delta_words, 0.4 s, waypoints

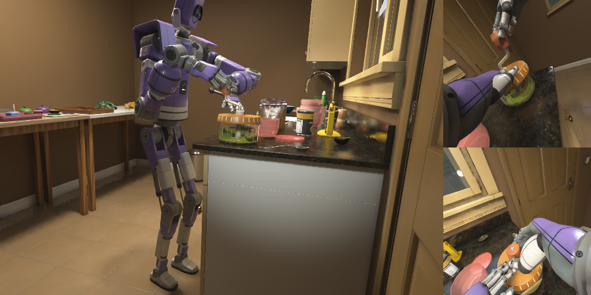R 14 -15 1117, 66 64 38, 50 -1 -86, 26, tips 16 25 123, 24 65 125, 8 66 125, -10 43 56. L 37 128 1221, -1 96 -28, -21 27 94, 30, tips 56 -104 74, 27 -143 97, 3 -153 102, -18 -144 98. Base. Camera 1099, 1 19 98, 100 -4 0

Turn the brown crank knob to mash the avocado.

R right 89 down 1 away 26 tipaway 1 close 15t506541480i497486495m497477489r500500500 L right 1 down 15 away 4 tipaway 4 tipleft 2 close 15i500500500m497518516r501508508 B500500500
